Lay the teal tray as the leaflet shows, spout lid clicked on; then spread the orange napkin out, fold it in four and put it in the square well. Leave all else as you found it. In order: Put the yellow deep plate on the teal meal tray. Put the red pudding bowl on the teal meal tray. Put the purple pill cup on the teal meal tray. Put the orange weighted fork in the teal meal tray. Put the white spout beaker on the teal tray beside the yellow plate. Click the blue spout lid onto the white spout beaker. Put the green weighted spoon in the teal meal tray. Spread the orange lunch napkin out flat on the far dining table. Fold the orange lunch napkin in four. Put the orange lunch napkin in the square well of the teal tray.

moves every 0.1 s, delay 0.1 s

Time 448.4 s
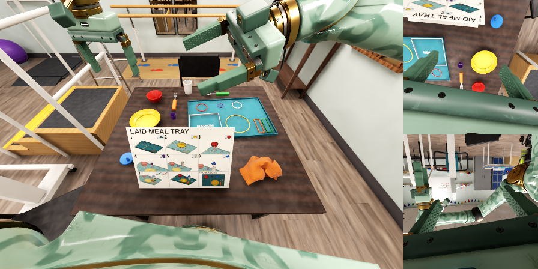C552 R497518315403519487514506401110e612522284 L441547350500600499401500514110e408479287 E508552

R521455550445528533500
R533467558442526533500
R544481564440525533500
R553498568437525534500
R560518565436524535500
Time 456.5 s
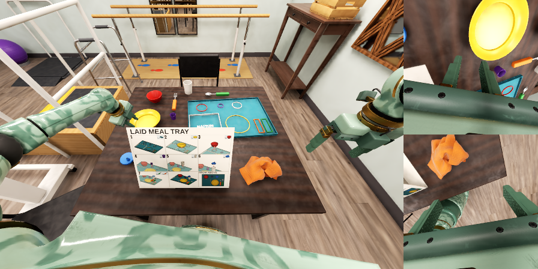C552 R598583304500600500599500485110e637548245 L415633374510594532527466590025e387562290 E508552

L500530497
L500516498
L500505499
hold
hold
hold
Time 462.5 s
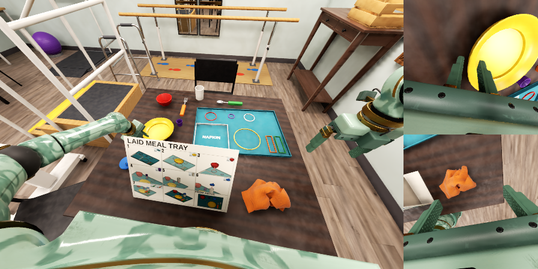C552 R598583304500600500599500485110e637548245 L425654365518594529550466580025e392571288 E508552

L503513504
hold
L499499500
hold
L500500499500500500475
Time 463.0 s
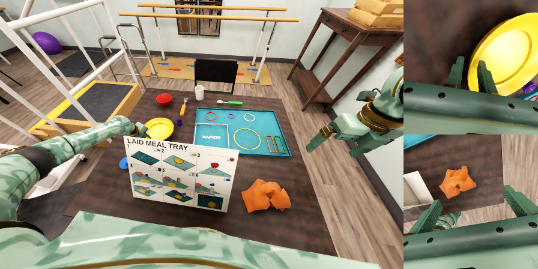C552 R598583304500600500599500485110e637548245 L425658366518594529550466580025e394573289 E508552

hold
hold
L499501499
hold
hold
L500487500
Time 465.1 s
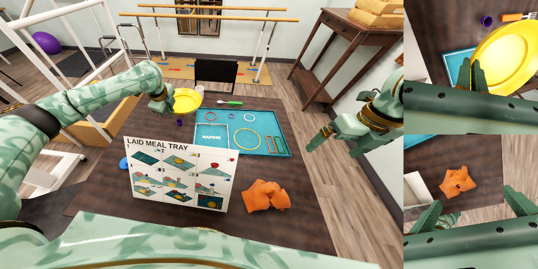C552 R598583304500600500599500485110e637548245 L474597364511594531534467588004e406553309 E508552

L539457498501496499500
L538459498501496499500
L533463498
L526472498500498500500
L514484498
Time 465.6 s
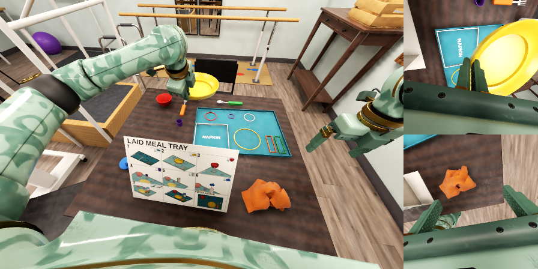C552 R598583304500600500599500485110e636548245 L491578363509594532529467590004e421541318 E508552

hold
L500499500501500499500
hold
hold
hold
L499499499 B499498501
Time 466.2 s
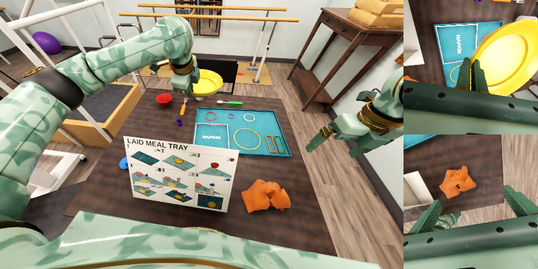C552 R598583304500600500599500485110e636548245 L493576363510594532528467590004e422540318 E508552

B498496502
B496493504
B495489505
B493486507
B491483509
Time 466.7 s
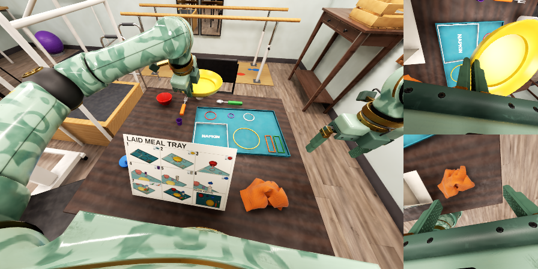C552 R598583303500600500599500485110e636548245 L493576363510594532528467590004e422540319 E508552

B490480511
B489477512
B487474513
B485471514
B484469516
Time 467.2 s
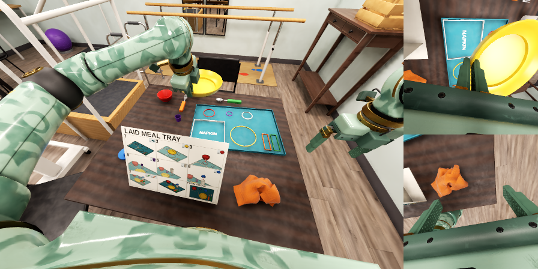C552 R598583303500600500599500485110e637548245 L493576363510594532528467590004e422540318 E508552

B484467517
L500499500 B483464519
B481461520
B480460520
B480458521
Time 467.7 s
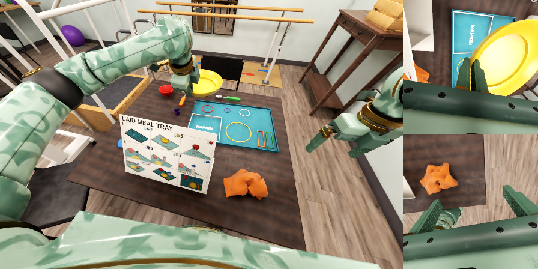C552 R598583304500600500599500485110e636548245 L493576363510594532528467590004e422540318 E508552

B479456522
B478456523
B477454524
B477453524
B477451524
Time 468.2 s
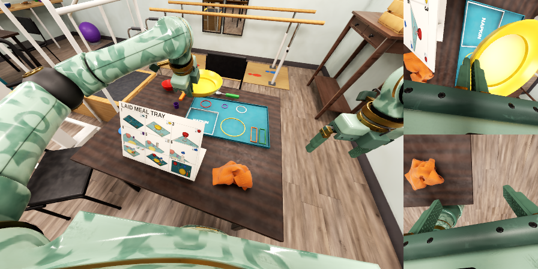C552 R598583304500600500599500485110e637548245 L493576363510594532528467590004e422540318 E508552

B477452524
B477451525
B476451526
B476451525
B476452524
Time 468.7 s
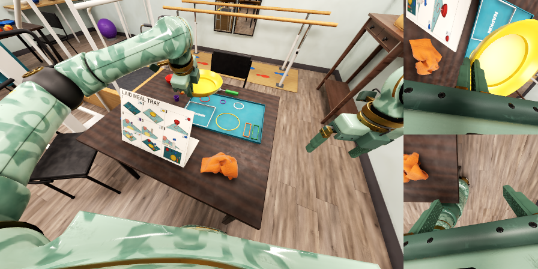C552 R598583304500600500599500485110e637548245 L493576363510594532528467590004e422540318 E508552

B477452524
B477453524
B478453524
B478455523
B479456523
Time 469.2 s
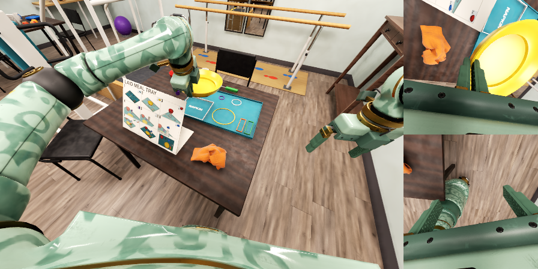C552 R598583304500600500599500485110e636548245 L493576363510594532528467590004e422540318 E508552

B479458522
B480459521
B481462519
B482464518
B483466518
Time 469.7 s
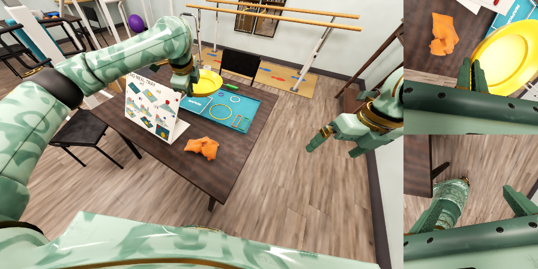C552 R598583304500600500599500485110e636548245 L493576363509594532528467590004e422540318 E508552

B484468517
B486470515
B487473513
B488477512
B489480511
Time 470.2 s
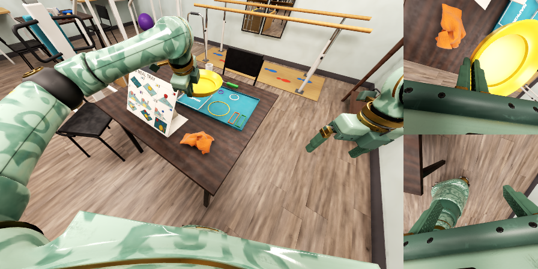C552 R598583304500600500599500485110e636548245 L493576363509594532528467590004e422540318 E508552

B491482509
B493485507
B495489506
B496492504
B497495503
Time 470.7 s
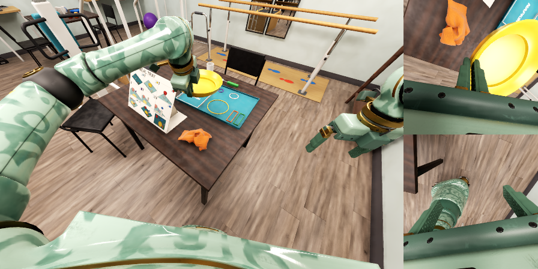C552 R598583304500600500599500485110e636548245 L493576363509594532528467590004e422540318 E508552

hold
hold
hold
hold
B501498501
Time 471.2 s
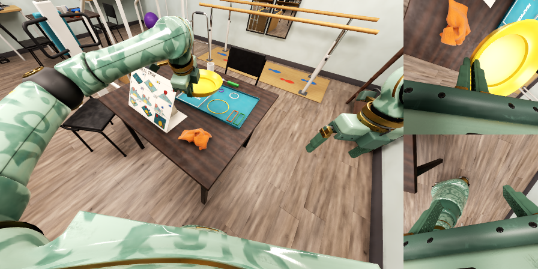C552 R598583303500600500599500485110e637548245 L493576363510594532528467590004e422540318 E508552

B504496502
B507493503
B509491505
B512488506
B514485507
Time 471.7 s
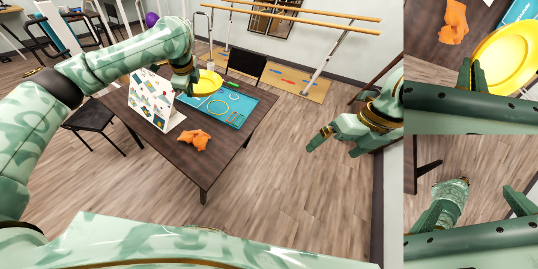C552 R598583304500600500599500485110e637548245 L493576363510594532528467590004e422540318 E508552

B517482508
B519481510
B521479511
B523477512
B524475512
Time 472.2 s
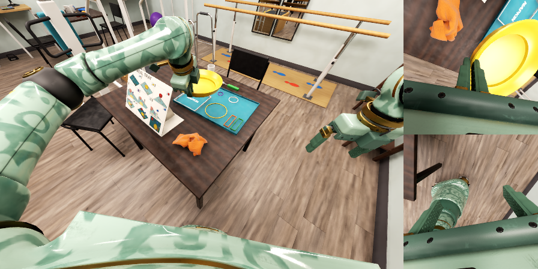C552 R598583304500600500599500485110e637548245 L493576363510594532528467590004e422540318 E508552

B526474513
B527472514
B529471515
B530470515
B530470515
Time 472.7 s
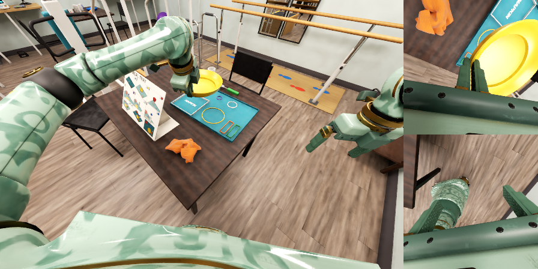C552 R598583304500600500599500485110e637548245 L493576363510594532528467590004e422540318 E508552

B529470515
B530470515
B530470515
B530470515
B529471515
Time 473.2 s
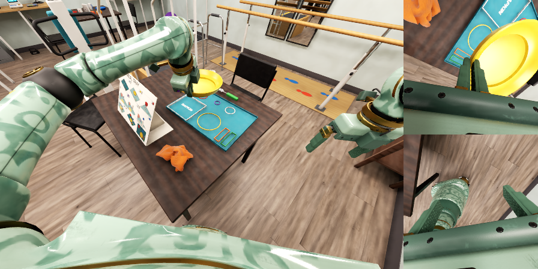C552 R598583303500600500599500485110e636548245 L493576363510594532528467590004e422540318 E508552

B528472514
B526473514
B525474513
B524475512
B522477511
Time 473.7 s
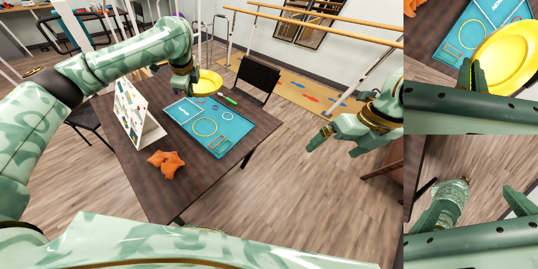C552 R598583304500600500599500485110e637548245 L493576363510594532528467590004e422540318 E508552

B520480510
B518482509
B516485508
B513487507
B510489505
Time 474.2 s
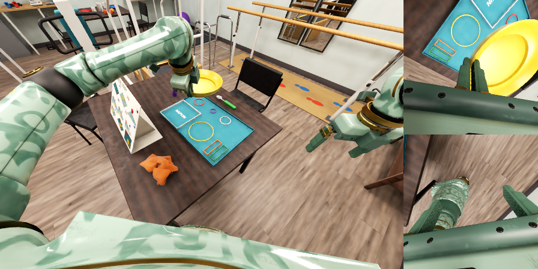C552 R598583303500600500599500485110e636548245 L493576363509594532528467590004e422540318 E508552

B508491504
B506494503
hold
hold
hold
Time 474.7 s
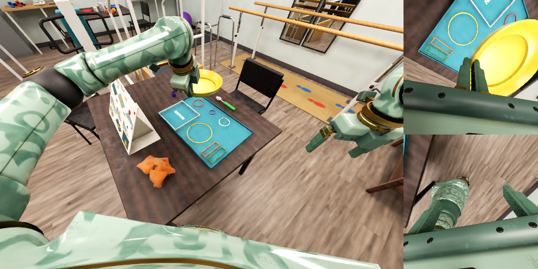C552 R598583303500600500599500485110e636548245 L493576363509594532528467590004e422540318 E508552

hold
hold
hold
hold
L499510499
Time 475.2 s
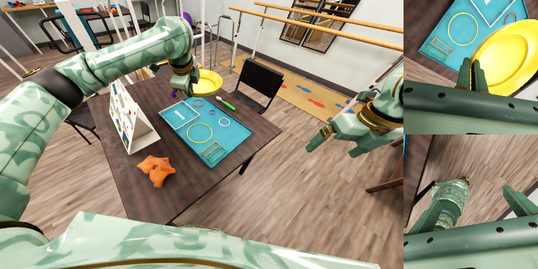C552 R598583304500600500599500485110e637548245 L493576363510594532528467590004e422540318 E508552

L500524499
L500538500
L499545500
L499549499
L499550499
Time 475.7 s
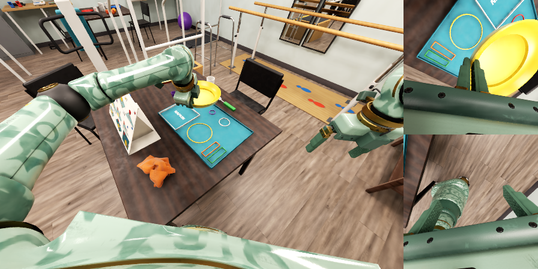C552 R598583304500600500599500485110e637548245 L492596363510594532528467590004e421552316 E508552

L499550500
L499550500
L499550500
L499549499
L499550499
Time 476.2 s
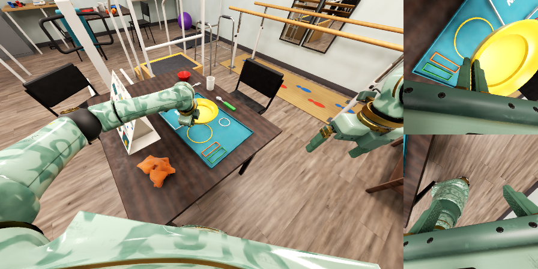C552 R598583304500600500599500485110e637548245 L492622363510594532528467590004e423566311 E508552

L500548500
L500540500
L499530500
L499516499
hold
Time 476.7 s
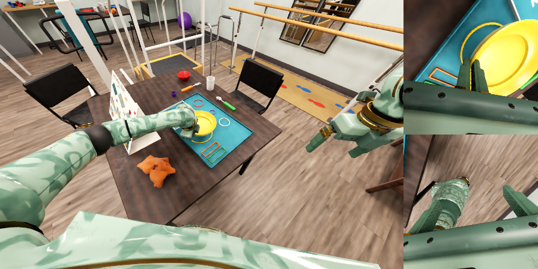C552 R598583304500600500599500485110e637548245 L492641363510594532528467590004e426574308 E508552

hold
L500498500501500500500
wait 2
L500509499
L501518499501500500500
L501523498502500499500
